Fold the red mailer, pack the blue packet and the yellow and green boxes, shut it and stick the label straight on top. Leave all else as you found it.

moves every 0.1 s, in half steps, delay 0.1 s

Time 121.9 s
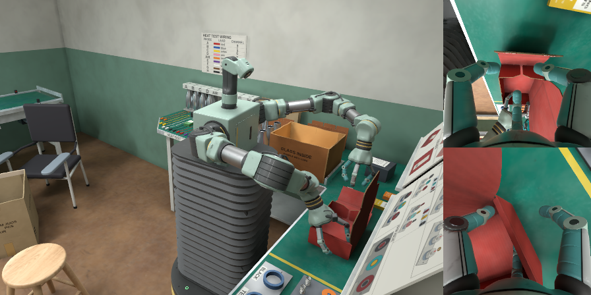C525 R603690458545581461414551507085t500450646i543525646m456526646e537606436 L643668527486597479599512492063t500539641i535480642m466480641e632602607

R489456519500562500500t500505500i496498500m504498500e557468552
R488466514501578502500t500505498i496497498m505498499e563482557
R487478510510584503500t500505497i496497497m504498498e551494548
R488486507521582504500t500506494i494497494m504498497e531516526
R488498504542568502500t500505494i495498494m505497494
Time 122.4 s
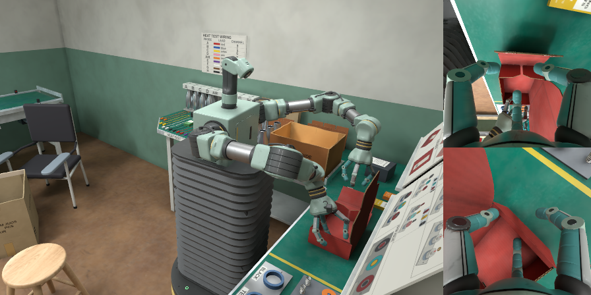C525 R601684460527581448423551539070t500458645i537521645m462522646e546601444 L643668527486597479599512492063t500539641i535480642m466480641e632602607

R488506502563552498500t500504494i496498494m504497494
R489516499579538493500t500504495i496498494m504498494
R491518495587532490500i496498494m504498494
R492520496588530489500i496498495m504498494
R493520495585530488500t500501499i496497498m504498496
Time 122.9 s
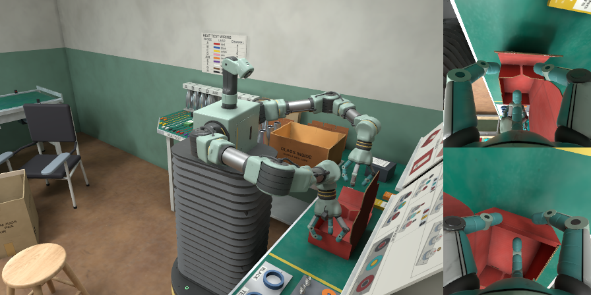C525 R598687462512597478445525580053t500465636i529517635m469518637e536611435 L643668527486597479599512492063t500539641i535480642m466480641e632602607

R496516498575526489500t500502498i496497499m504498498
R498512501559520491500t500503497i496497500m504498499 L504500505
R500506503538512493500t500504498i495497500m504497500 L529510520500506500500
R500502503520506497500t500504499i496498500m505497500 L558522541500512500500
Rt500503500i495497500m504497500 L578532563497514502500
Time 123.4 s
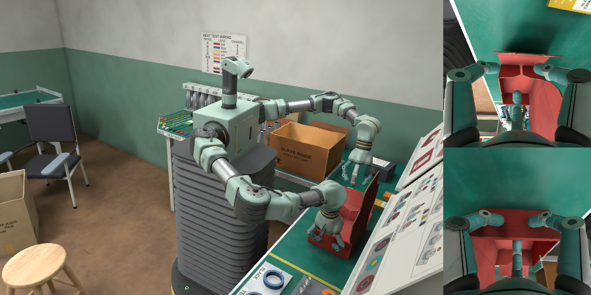C525 R598690463517596522460486590042t500469633i523513633m475514633e521626427 L644668527486597479599512492063t500539641i535480642m466480641e632603607

Rt500502500i495497500m505497500 L583540575495512504500
R500498503t500506500i495497500m505497500 L570552575492508506500
Ri495497500m505497500 L553566563491504507500
Rt500505500i495497500m505497500 L530582540491502507500
Rt500504500i495497500m505497500 L512586518489500506500
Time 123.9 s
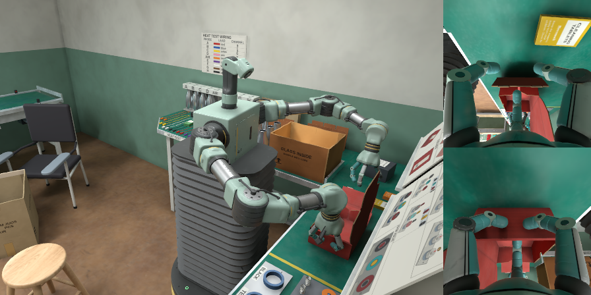C525 R598690463518595526461483590026t500476633i516509633m482510633e520627426 L659677540481596477598515484063t500539641i535480642m466480641e632609613

Rt500504500i495497500m505497500 L501566504
Rt500505500i494498499m500500499
Rt500505500i494498499 L497512500
Rt500505500i493498499
Rt500505500i494498499
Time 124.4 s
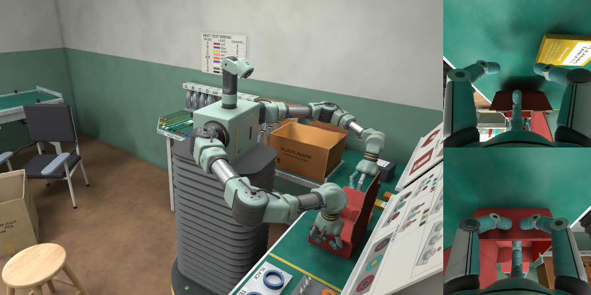C525 R598690463518595526460483590017t500482633i512505634m484509634e521627427 L660689542479594473597517483063t500539641i535480642m466480641e632617614

Rt500505500i494498499
Rt500505500i494498499m502500499
Rt500505500
Rt500505500m502500499
Rt500505500
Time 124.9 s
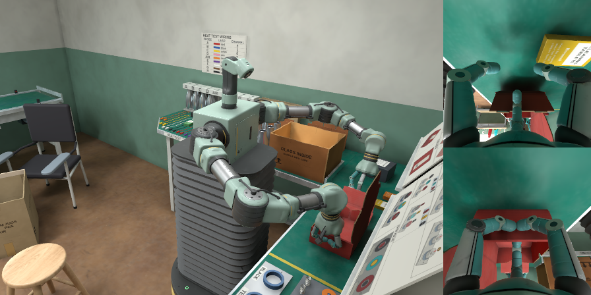C525 R598690463518595526460483590010t500490633i507502634m481510634e521627427 L660689542479594473597517483063t500539641i535480642m466480641e632617614

Rt500502498i494498496m505498497
Rt500507494i487493490m513493492
Rt500511490i482490483m519489486 L496496501
Rt500513489i480490480m521488484
Ri480490481
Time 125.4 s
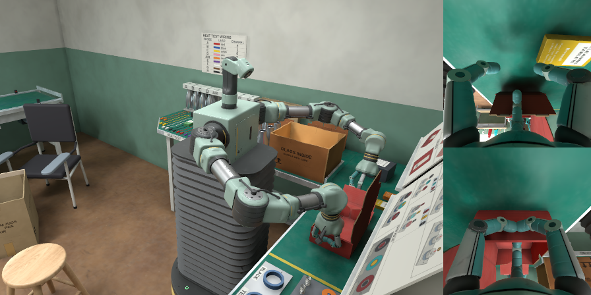C525 R598690463518595526461483590006t500492632i505502633m483509633e521627427 L660689542479594473597517483063t500539641i535480642m466480641e632617614

hold
Rm518490488
hold
R491496502494500502500t500513489 L491496502
R483494504486500508500 L479496506
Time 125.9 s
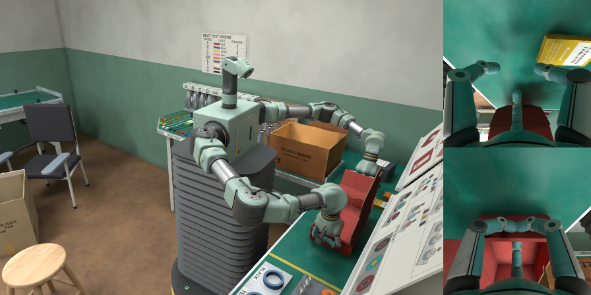C525 R598690463518595526461483590005t500492632i505501633m484508631e521627427 L660689542479594473597517483063t500539641i535480642m466480641e632617614

R473490508478500515500 L469496509
R468488511475500520500 L462498513500502500500
R466488512473500521500 L466498512
R465488510472502522500
R469492509475502520500m518490487
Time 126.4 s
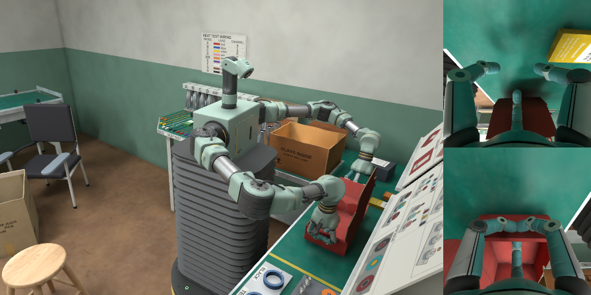C525 R593689464507599511462492592005t500492632i505501633m484508631e525622428 L655689544479594473597517483063t500539641i535480642m466480641e631617618

R477498506483502514500
R487502503491500507500
R491504502
hold
hold
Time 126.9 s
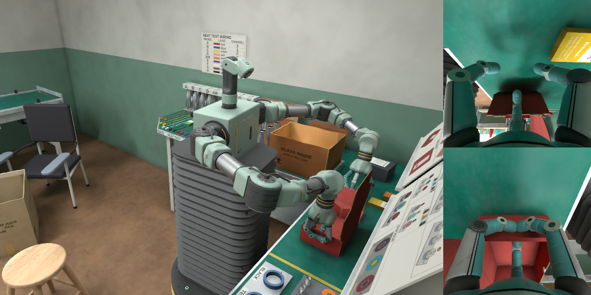C525 R590690465499600501463499593005t500492633i505501633m484508631e529618430 L654689544479594473597517483063t500539641i535480642m466480641e631617619

hold
hold
R497500500 L477490477
R497502500 L457484455
L439474433
Re505504503 L434470427e507482454
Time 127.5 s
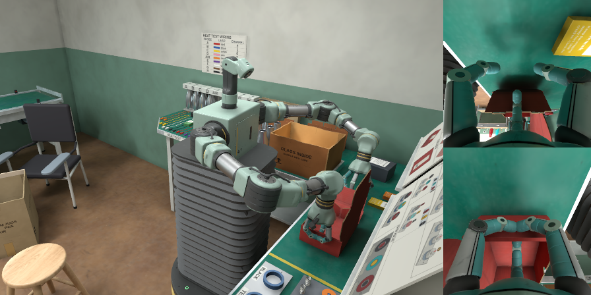C525 R589690465499600501463499593005t500492633i505501633m484508631e529618430 L649687539479594473597517483063t500539641i535480642m466480641e631616617

L436464426
L437460427
L439466426498498501500
R498498501 L439474426
L440488428497500502500
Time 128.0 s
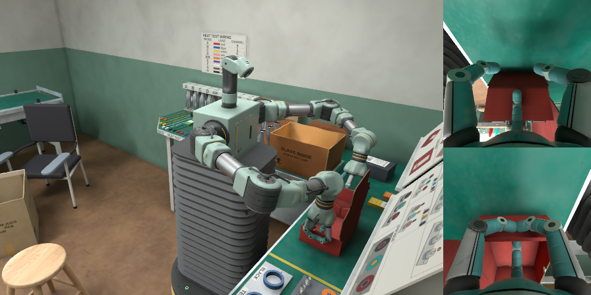C525 R589690465500600501463499593005t500492633i505501633m484508631e529618430 L639682526479594473597517483062t500539641i535480642m466481641e632613610

L442500431495500504500m499499500
L447516437
L454528445502500499500
L462542459516500488500m497499501
L471552470530500476500m493497503
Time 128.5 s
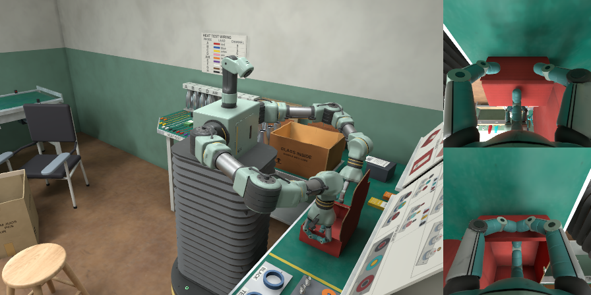C525 R589690465499600501463499593005t500492633i505501633m484508631e529618430 L629683513478593471597518483059t500539641i535480642m472483638e633614600

L479552481544500465500m492496504
L490540490550500460500
L496524498541500468500
Lm501500500
Lm502501500
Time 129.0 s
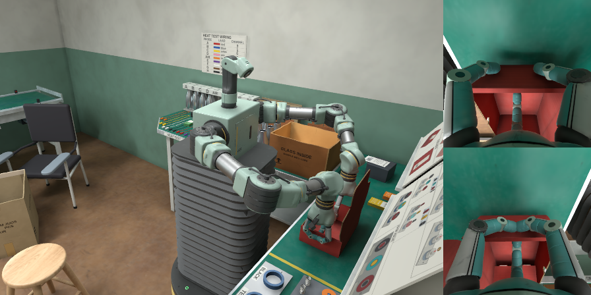C525 R589690465500600502463498593005t500492633i505501633m484508631e529618430 L626692510497600497599502486066t500539641i535480642m462478642e630610580

hold
L500498503m503502500
Lm504503499
L498496501502500496500t500505506i503498505m500501505
L497490505507500479500t500511506i509495505m493497506
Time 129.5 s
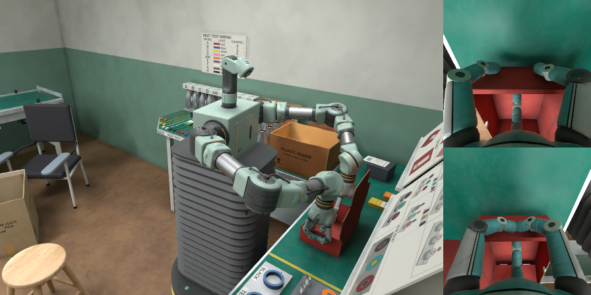C525 R589690465500600501463498593005t500492633i505501633m484508631e529618430 L627692510499600500599501486066t500540641i535480642m463478642e629609577

L496482508513500462500t500510504m492496505
L493474511519502447500m493496502
L492472509524502440500
L491474505524510437500e447438404
L492478499521518437500m502499500
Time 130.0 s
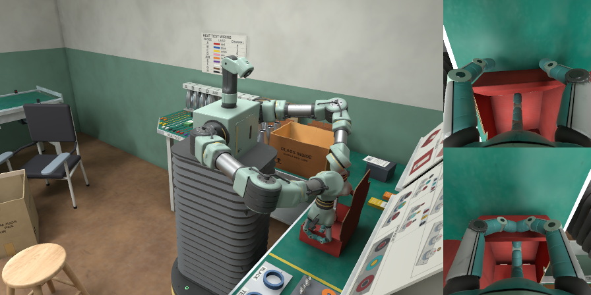C525 R589690465500600501463498593005t500492633i505501633m484508631e529618430 L627688512527596510595475484087t500550647i543475647m452473648e626601569

L493482495518528442500
L498484494513538452500m506501499
L504488492507550467500m506502499
L511494494503560482500m507503499
L517498502501566494500m506503499
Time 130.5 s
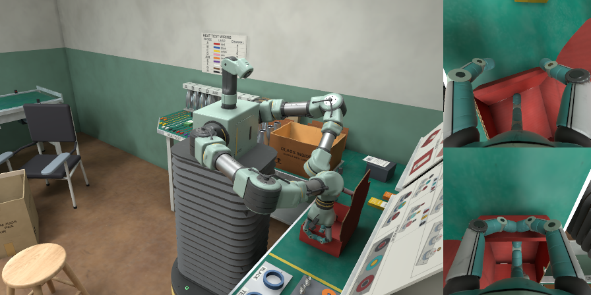C525 R589690465500600502463498593005t500492632i505501633m484508631e529619430 L627685510559580507576448460087t500550647i543475647m453473647e616592554

L520502509501564502500m506503499
L516504513502548503500m506502499
L507502509501528502500
Lm506500500
L500498503
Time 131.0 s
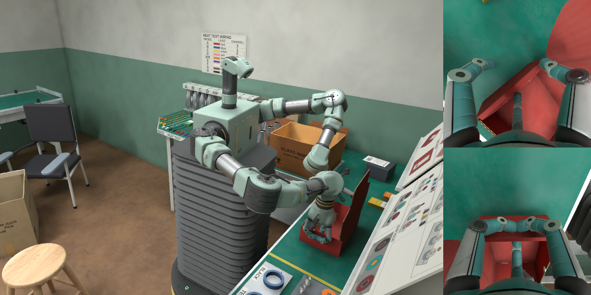C525 R589690465499600501463498593005t500492632i505501633m484508631e529619430 L630685510559580488558448437084t500550647i543475647m456476646e620590562

hold
hold
L500498503
R498500501 L501504504m505499500
L499510506
L501516507500502500500
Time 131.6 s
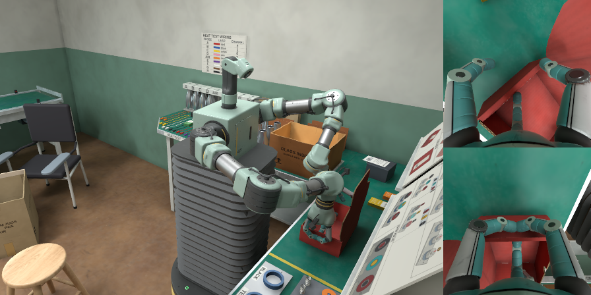C525 R589690465500600501463498593005t500492632i505501633m484508631e529619430 L630686510559580487557448437084t500551647i543475647m457476646e620590562

L501518507500506500500m503499500
L501516507
Lm503497501
Lm503496501
Lt500499500m503495501
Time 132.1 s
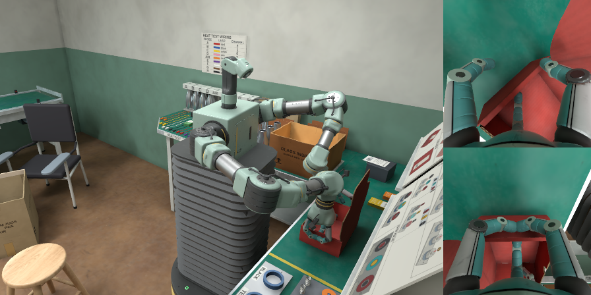C525 R589690465500600501463499593005t500492632i505501633m484508631e529619430 L630688511558580485556448436084t500551647i543475647m456478646e621592563

Lm504494500
hold
L502504506503504500500t500498500m504494500
L502498509502514499500m504493500
L504492512502526496500e507486525
L508492514501534494500t500498500m505493500
L511494517501536494500m507493500e518498545
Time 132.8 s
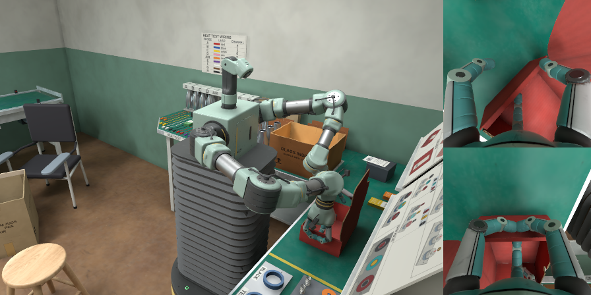C525 R590690465500600502463498593005t500493632i505501633m484509631e529619430 L630687511558579480550447432086t500550647i543475647m453476647e622591565

L514496517499534493500t500501500m509494500e526514556
L514498517499532493500t500501500m512495500e531524565
L514500517501526494500m515495500e529530562
L512500516502522496500m518496500e522526549
Lm520496500e515518534
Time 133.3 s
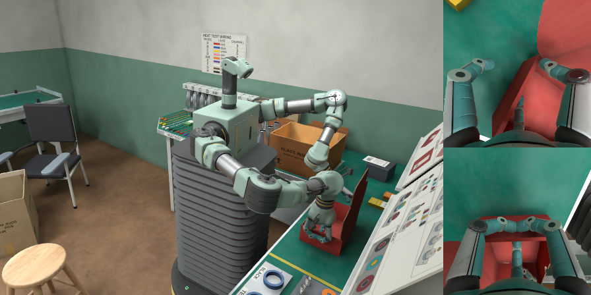C525 R590690466500600502462498593005t500493632i505502633m484509631e530619430 L632687512554577467533444424090t500550647i543475647m446476647e626593575

L508500514m524494499
R495502494 Lm526493499
Lm528493498
L506500511505502496500m529492498
Lm530492497
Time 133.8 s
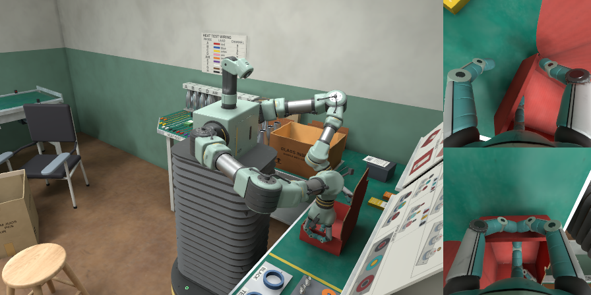C525 R590690466500600502462498592005t500493632i505502633m484509631e530619430 L632687512553577464530443423089t500550647i543475647m447478646e628595579

L506500511505496496500m531491497
L497500502503474495500m532491496
L488500494502446493500m532490496
Rt500512490 L481504489501428489500m531492496
L484508490502426486500m529493495e449522372
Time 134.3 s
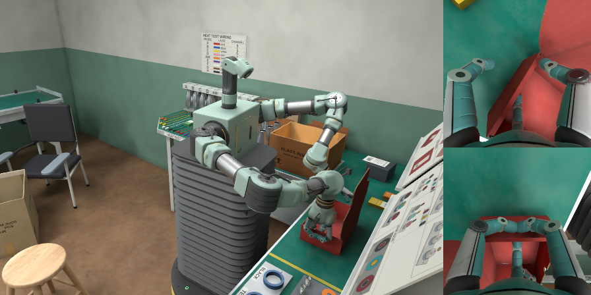C525 R590690466500600502462499593004t500493632i504502633m484509632e530619431 L631686511559576472541443429085t500550647i543475647m456473646e626595574

L489508496502444486500
Lm522495496
Lm518497497
R493502495 Lm514498498
Lm512499498
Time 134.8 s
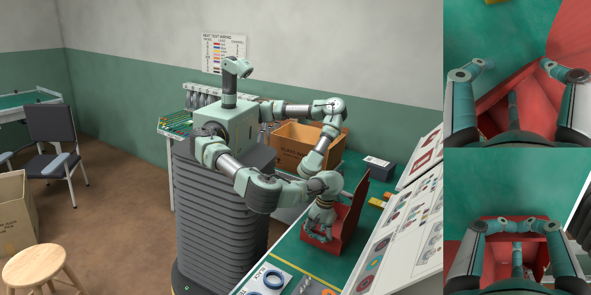C525 R590690466500600502462498593005t500493632i504502633m484509632e530619431 L629687509568573491557440444081t500550647i543475647m467469645e620598558

Lm511500499
L503500507504498499500m509500499
L501498502505488506500m508500500
L498494494506478511500m506500500
L494496489503464507500m505501500
L493498488503460500500m503501500
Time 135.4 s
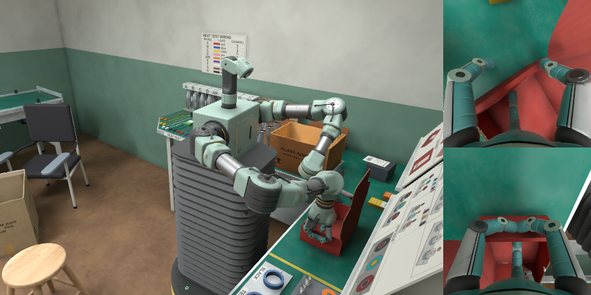C525 R590690465500600501462499593004t500493632i505502633m484509632e529619430 L629687509566575497563443448081t500550647i543475647m467469646e619598557

L494502492501472492500m500502501
L499504498501490489500m498502501
L500502503501502492500m496502501
Lm495501501
Lm495501500
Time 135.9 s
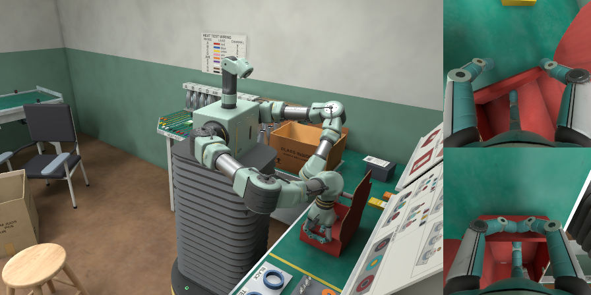C525 R589690465500600502463498593004t500493632i505502633m484509632e529619430 L629688508568573506567441456081t500550647i543475647m464472647e616600551

Lm495501500
Lm495502500
Lm495503500
hold
Lm498502499
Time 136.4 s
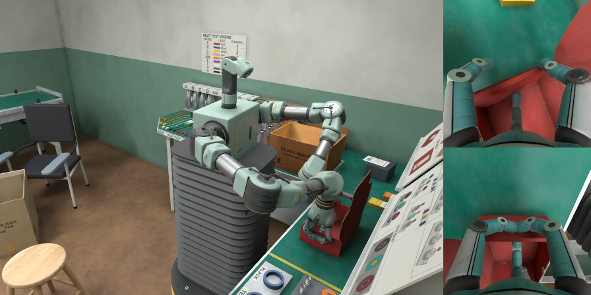C525 R589690465500600501463498593004t500493632i505502633m484509632e529619430 L629688508568573505567440455084t500550647i543475647m457474647e616600551

L502500503
hold
Lm501500500
hold
Lm502499501
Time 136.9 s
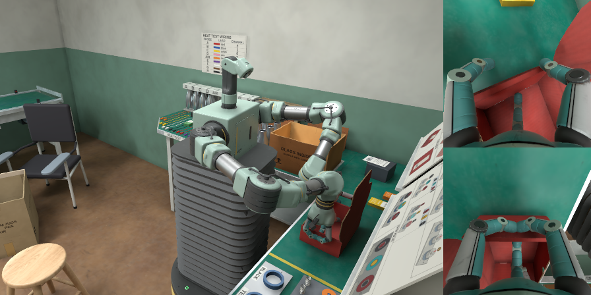C525 R589690465500600501463498593004t500493632i505502633m484509632e529619430 L629688509568573505567440455085t500550647i543475647m454476646e616600552

L501498502m503499501
hold
Lm503499500
hold
L501500502500506500500
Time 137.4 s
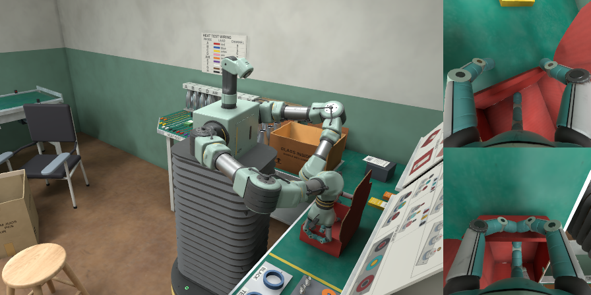C525 R589690465500600502463498593004t500493632i505502633m484509632e529619430 L629688508568573505567440455085t500550647i543475647m455475647e616600552

L507500499500518503500
L511502501502532509500m503500500
L513504507501540514500
L514504514502546522500m502500500
L512500518503550523500
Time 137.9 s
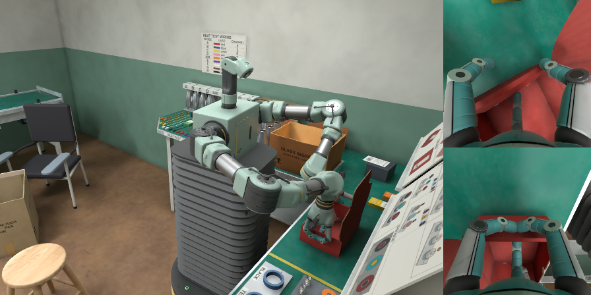C525 R589690465500600502463498593004t500493632i505502633m484509632e529619430 L631689508565576495562444445085t500551647i543475647m456475647e621599560

L513496520504552525500
L512496518507550522500m503499500
L512496516508546519500
L511496514510542515500t500497500i497502500m507498500
L510498513509536511500t500493500i492505499m514500500
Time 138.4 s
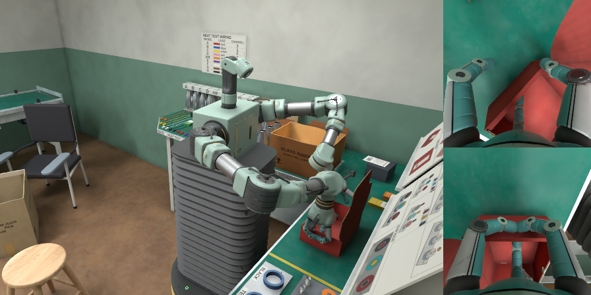C525 R589690465500600501463499593004t500493632i505502633m484509632e529619430 L633688511551584479550452428089t500551646i543475647m448478647e627598575

L507498512509528508500
L503500510507522505500i494503499m519499500e503494520
Lt500493499i496502499m522500499
Lt500493499i496502499
Lt500496500i500500501m520499500
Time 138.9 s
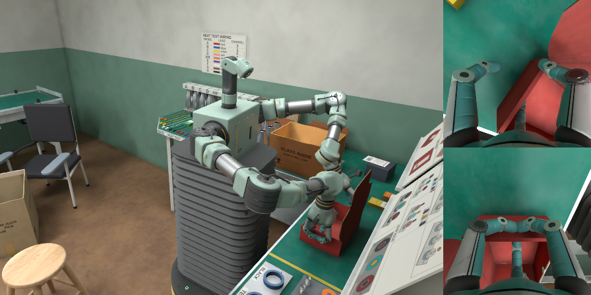C525 R589690465500600502463498593004t500493632i505502633m484509631e529619430 L635687512543586473540455420082t500548646i534480645m444480646e629596583

Lt500498500i503498501m517497500
Lt500499500i505497501m515496500
Lm514496500
L494500505504504499500t500495500i498501500m519499500
L491490502503500498500t500487499i487508497m530505498
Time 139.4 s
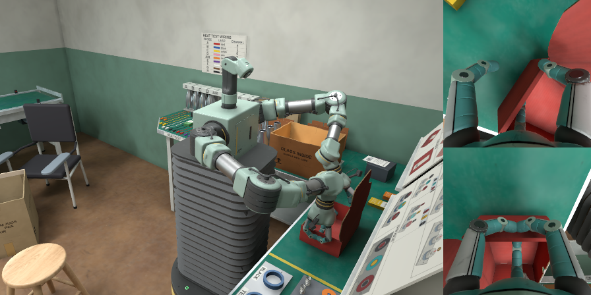C525 R589690465500600502463498593004t500493632i505502633m484509632e529619430 L635687512542586473540455420085t500548646i538478646m444480646e629596583

L488486494502492493500t500486498i485509496m531506497
L481486482499478486500t500486498i488507497m531507497
L477490475497462480500t500486497i490506497m531507495
L474494477495446478500t500487497i492505496m528508494
L473496486496438483500t500489496i493504495m525507494
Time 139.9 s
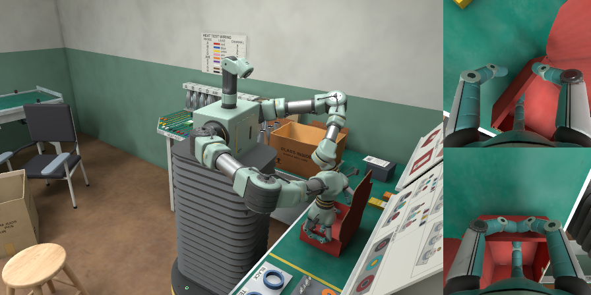C525 R589690465500600501463499593004t500493632i505502633m484509631e529619430 L633685510552583479548451427047t500533644i520488642m464485646e625596572

L475496497498430491500t500491495i493504491m521507490
L478498507500428500500t500492489i496502486m516505484
L482502512499426508500t500497489i503498492m507501490
L487506516499432521500t500502493i509494499m499496496
L494510515494444538500t500503497i507496503m498496497
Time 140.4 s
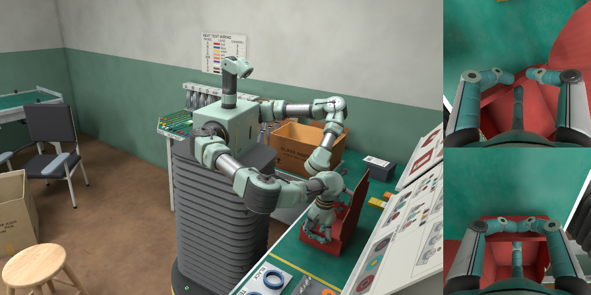C525 R589690465500600502463498593004t500493632i505502633m484509632e529619430 L629685510558581505575449458025t500524633i515492628m480491633e621599559

L503516513490460554500t500507499i515491508m488490504
L507524509483474565500t500509506i515492511m486488508
L508520507483484552500t500512509i512493509m486488509
L505512503488492533500m488491508
Lt500506504
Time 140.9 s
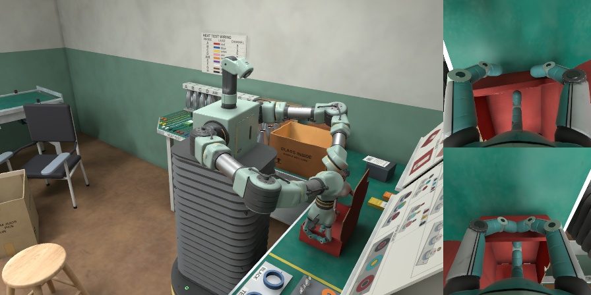C525 R589690465500600501463498593004t500493632i505502633m484509631e529619430 L628689511528595510595474480059t500535638i532481640m465479640e626606569

L500500500t500501501
Lt500502502m501501501
Lt500499499m503503500
R498498501 L498498501t500500499m505504499
Lt500499499m506505498
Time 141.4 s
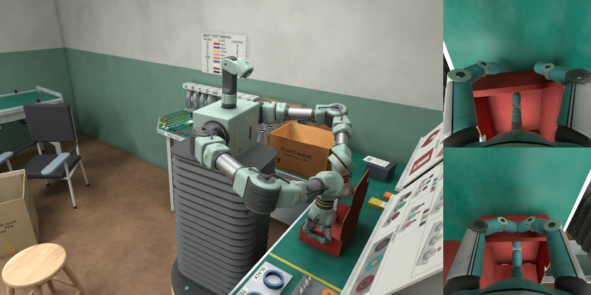C525 R589690465500600501463499593004t500493632i505502633m484509631e529619430 L628690511522597508596480482069t500540642i534480641m458475645e628608572

Lm507505498
Lm507505498
Lm506504498
Lm505503498
L500498503500500503500m505503498
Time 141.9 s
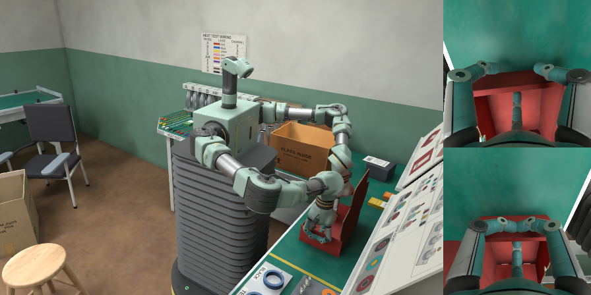C525 R589690465499600501463498593004t500493632i505502633m484509632e529619430 L628690511522597508596480482063t500539641i534480641m464480642e627608572

R498500501499500498500 L502500503499500506500
R498500501496502498500 L504508502495498517500
L503522498486498534500
L503526495484498541500
L503522498488500533500
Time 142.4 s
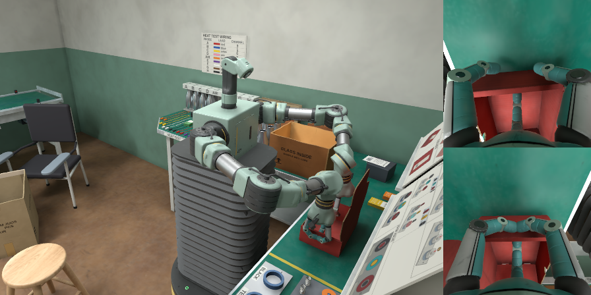C525 R589690465500600500463500593004t500493632i505502633m484509632e529618430 L628691511514599506598487483061t500539641i534480641m468481640e628610574

L502510499m501500500
Lm500500501
L498498501498500501500m499499501
L498498501
Lm499499501
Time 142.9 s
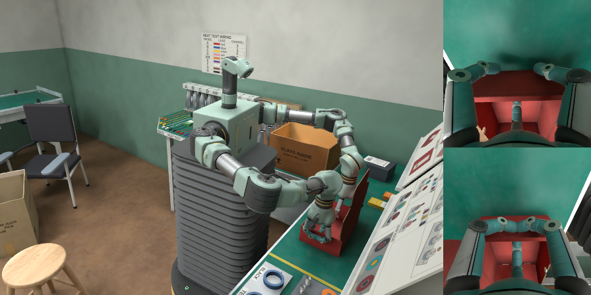C525 R589690465500600500463500593004t500493632i505502633m484509632e529618430 L628694510500600500599500483061t500539641i534480641m468481641e630615578

L498502501t500497497i496502494m499499500
L500510503t500495494
L500514503i496502494
L500514503i496502496
Lt500499498i496503497
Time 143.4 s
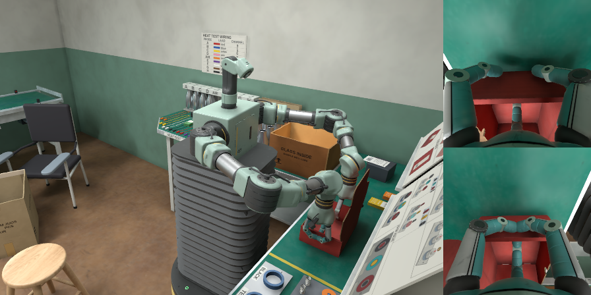C525 R589690465500600500463500593004t500493632i505502633m484509632e529618430 L628695510500600500599500484056t500534636i529483635m466480641e630617578

Lt500499498i496503498
Lt500498498i497502499
Lt500497498i495503500
hold
Lt500498499i496502500
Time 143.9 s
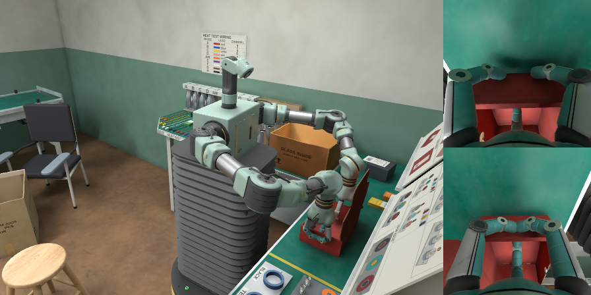C525 R589690465500600500463500593004t500493632i505502633m484509632e529618430 L628696510500600500599500484049t500532633i523487633m466480641e630617578

Lt500498500i495503500
hold
Lt500498500i496503500
Lt500503502i495503500
Li495502500
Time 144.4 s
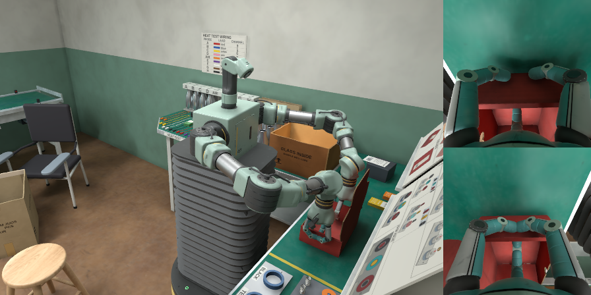C525 R589690465500600500463500593004t500493632i505502633m484509632e529618430 L628696510500600500599500484043t500529632i518490633m466480641e630617578

Li495502500
Li495503500
Lt500501500i495503500
Li495503500
Li497501500
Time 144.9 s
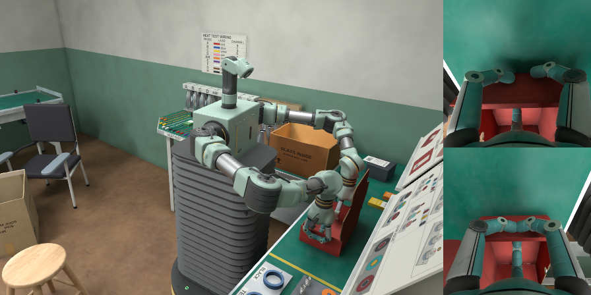C525 R589690465500600500463500593004t500493632i505502633m484509632e529618430 L628696510500600500599500484040t500533634i511494633m466480641e630617578

Lt500496498i496502497m506504499
Lt500491496i491505492m514509496
Lt500487493i486508486m522513490
Lt500488494i485508486m523512489
Lt500491496i485506489m519509489
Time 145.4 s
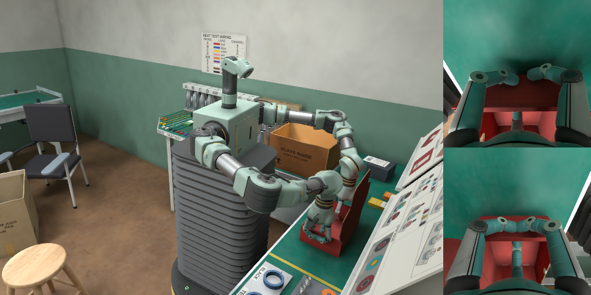C525 R589690465500600500463500593004t500493632i505502633m484509631e529618430 L629696511500600500599500484024t500524630i506500629m473486639e630617578

Lm517507488
hold
Lt500500501i490500495m511502492
Lt500504503i494497499m503498497
Lt500508505i499494503m497495501
